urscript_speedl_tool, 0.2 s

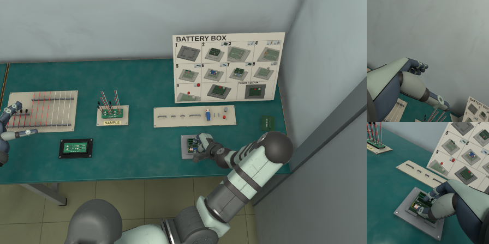R 49 1228 433, -46 89 -2, -2 1 100, 9, tips 12 24 105, 13 55 105, 6 36 62, -8 34 55. L -453 891 402, 80 9 59, 58 13 -80, 81, tips 13 10 103, 18 -89 104, 3 -89 105, -11 -90 102. Base. Camera 1279, 0 92 40, 100 0 0

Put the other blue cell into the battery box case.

speedl(in_tool([0.006, 0.030, -0.037, 0.25, -0.23, -0.56]), a=5) # right
rq_move(213) # right
set_thumb([0.002, -0.018, 0.000]) # right
set_index([0.001, 0.015, 0.000]) # right
set_middle([0.000, 0.000, 0.000]) # right
set_ring([0.000, 0.000, 0.000]) # right
speedl(in_tool([0.000, 0.000, 0.000, 0.00, 0.00, 0.00]), a=5) # left
rq_move(0) # left
set_thumb([0.000, 0.000, 0.000]) # left
set_index([0.000, 0.000, 0.000]) # left
set_middle([0.000, 0.000, 0.000]) # left
set_ring([0.000, 0.000, 0.000]) # left
set_base([0.000, 0.000, 0.00])
